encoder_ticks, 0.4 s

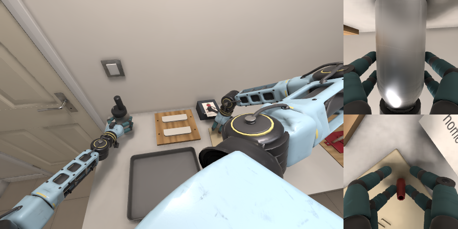R joints 61 117 -106 112 -94 46 -104, 195 -546 42, 0 0 -100, 14 -99 0, 28, tips 19 -22 131, 19 22 131, -19 14 130, -19 -14 130. L joints 61 0 -99 55 -33 -9 16, 594 -187 96, 58 -73 -35, 78 62 0, 71, tips 19 43 131, 19 -44 131, -19 -43 131, -19 43 131. Torso joints 806. Base. Head -47 49. Camera 105 -60 643, 45 -48 -76, -73 -68 0
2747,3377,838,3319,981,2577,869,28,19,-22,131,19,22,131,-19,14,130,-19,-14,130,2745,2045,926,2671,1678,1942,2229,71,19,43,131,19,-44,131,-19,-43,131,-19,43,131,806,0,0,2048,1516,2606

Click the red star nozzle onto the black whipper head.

2749,3370,949,3407,962,2686,925,28,19,-22,131,19,22,131,-19,-7,120,-19,7,120,2740,2046,932,2669,1671,1945,2229,56,19,27,130,18,-19,128,-20,-18,128,-20,18,128,806,0,0,2048,1516,2606
